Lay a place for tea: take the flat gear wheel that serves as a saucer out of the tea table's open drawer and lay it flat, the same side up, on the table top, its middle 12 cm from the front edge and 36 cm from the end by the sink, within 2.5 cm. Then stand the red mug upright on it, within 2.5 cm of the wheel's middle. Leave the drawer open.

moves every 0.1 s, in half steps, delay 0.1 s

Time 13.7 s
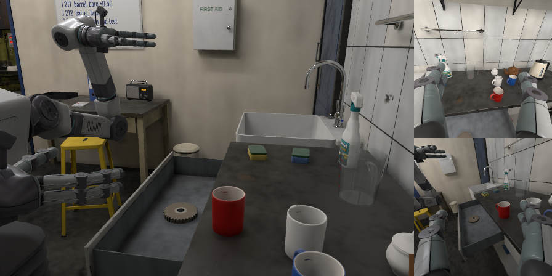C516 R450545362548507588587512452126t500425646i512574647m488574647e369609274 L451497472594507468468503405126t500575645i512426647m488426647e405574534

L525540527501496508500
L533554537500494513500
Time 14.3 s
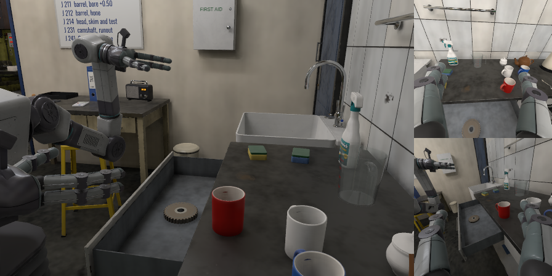C516 R450545362548507588587512452126t500425646i512574647m488574647e369609274 L463516483595521475474501403126t500575645i512426647m488426647e404591526

L537582538504488522500
L533582533504488522500
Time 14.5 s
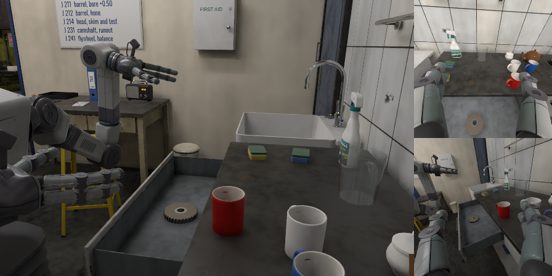C516 R450545362548507588587512452126t500425646i512574647m488574647e369609274 L467526488594529480479500402126t500575645i512426647m488426647e401597523

L532586531504488524500
L529586526504488522500
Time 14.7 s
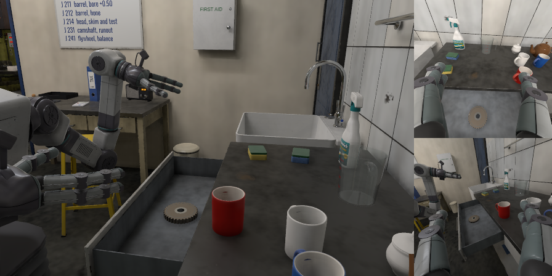C516 R450545362548507588587512452126t500425646i512574647m488574647e369609274 L471536492591537484483500401126t500575645i512426647m488426647e397602520

L522590520504486522500
L517594513504486524500e462526482
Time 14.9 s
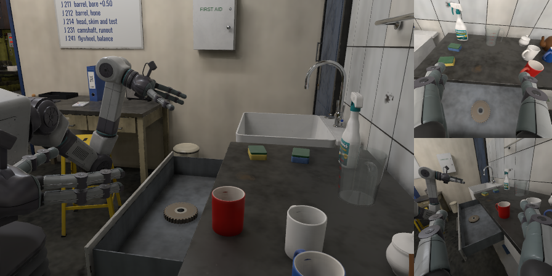C516 R450545362548507588587512452126t500425646i512574647m488574647e369609274 L475546495588545489488500401126t500575645i512426647m488426647e392605518

L510592505504488522500
L505596496504488522500
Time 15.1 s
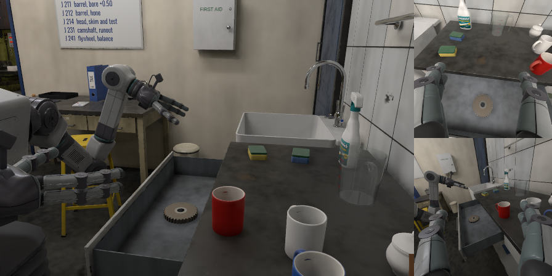C516 R450545362548507588587512452126t500425646i512574647m488574647e369609274 L476557496585553494493501400126t500575645i512426647m488426647e388608516

L499598492504488522500
L497596491501488521500e455516482
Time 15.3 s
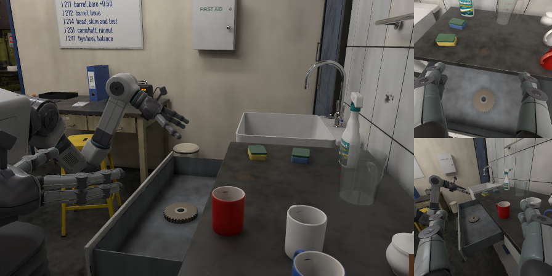C516 R450545362548507588587512452126t500425646i512574647m488574647e369609274 L477569496580560499497502400126t500575645i512426647m488426647e382611514

L497596491501490521500e459516481
L497596491503490520500e460512483
